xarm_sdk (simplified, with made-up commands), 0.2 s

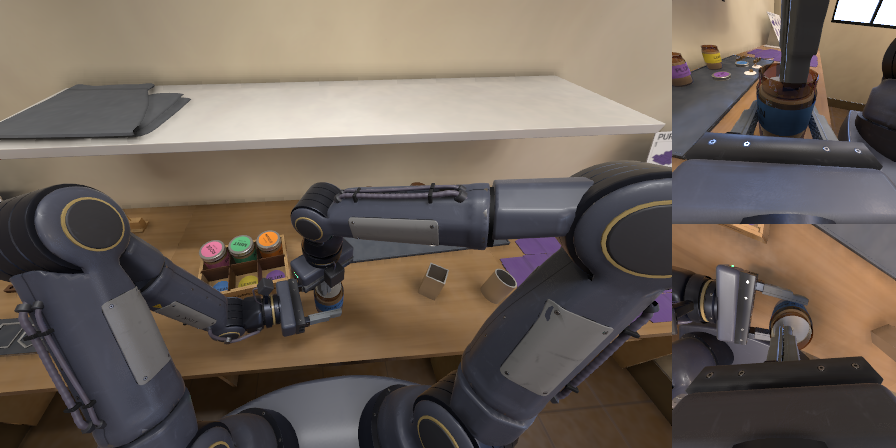R 311 -21 164, 0 1 -100, 50 -86 -1, 0. L 317 -36 103, 15 -98 -14, -99 -16 0, 65. Base. Head -8 46. Camera 52 -11 635, 68 -9 -73, -13 -99 0
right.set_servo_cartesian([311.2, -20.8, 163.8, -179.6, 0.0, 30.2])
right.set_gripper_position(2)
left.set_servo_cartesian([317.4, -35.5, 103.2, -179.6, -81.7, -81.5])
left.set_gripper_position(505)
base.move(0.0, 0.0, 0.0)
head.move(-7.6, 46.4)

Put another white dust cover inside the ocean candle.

right.set_servo_cartesian([311.3, -20.7, 163.6, -179.6, 0.1, 30.2])
right.set_gripper_position(118)
left.set_servo_cartesian([317.4, -35.5, 103.8, -179.5, -81.8, -81.6])
left.set_gripper_position(430)
base.move(-0.2, -0.1, 0.0)
head.move(-7.5, 46.4)
